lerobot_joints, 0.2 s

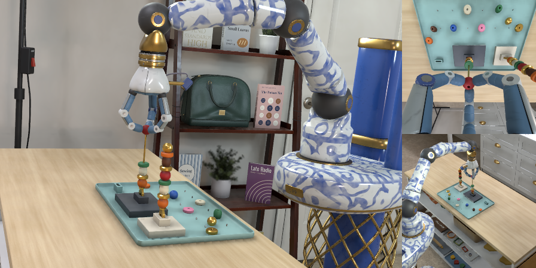R joints -12 48 -42 64 30 78 -68, 626 -93 185, 0 -1 -100, 74 67 -1, 16, tips 0 -17 132, 13 8 132, -14 9 132. Torso joints 528. Camera 1315 866 406, -66 -73 -18, -75 65 9
{"j1.pos": -12.1, "j2.pos": 47.9, "j3.pos": -41.6, "j4.pos": 64.3, "j5.pos": 29.7, "j6.pos": 77.8, "j7.pos": -67.9, "grip.pos": 11, "thumb_x.pos": 0.0, "thumb_y.pos": -16.8, "thumb_z.pos": 131.6, "index_x.pos": 13.4, "index_y.pos": 7.8, "index_z.pos": 131.9, "middle_x.pos": -13.6, "middle_y.pos": 8.6, "middle_z.pos": 132.2, "t1.pos": 528.1}

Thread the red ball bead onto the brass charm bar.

{"j1.pos": -12.2, "j2.pos": 48.3, "j3.pos": -41.2, "j4.pos": 65.5, "j5.pos": 29.8, "j6.pos": 76.2, "j7.pos": -68.2, "grip.pos": 1, "thumb_x.pos": 0.0, "thumb_y.pos": -12.7, "thumb_z.pos": 129.0, "index_x.pos": 8.4, "index_y.pos": 4.8, "index_z.pos": 128.8, "middle_x.pos": -8.5, "middle_y.pos": 5.2, "middle_z.pos": 128.1, "t1.pos": 528.1}
